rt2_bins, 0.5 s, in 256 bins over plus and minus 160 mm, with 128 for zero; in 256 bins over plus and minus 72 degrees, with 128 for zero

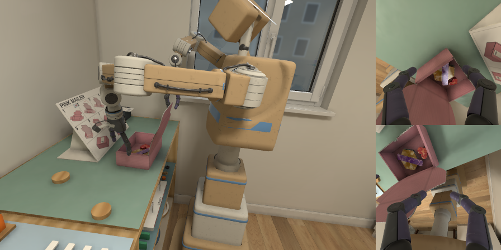R 316 -138 240, -4 25 -97, -39 -89 -22, 49, tips 0 -33 146, 0 33 146. L 459 156 134, 0 -24 -97, 82 -55 14, 96, tips 0 59 147, 0 -54 147. Base. Camera 114 813 530, 11 -92 -37, -99 -15 8

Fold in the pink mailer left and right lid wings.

0 128 128 128 128 128 128 155 128 128 128 128 128 128 130 108 118 131 141 182 129 128 118 128 128 142 128 128 128 128
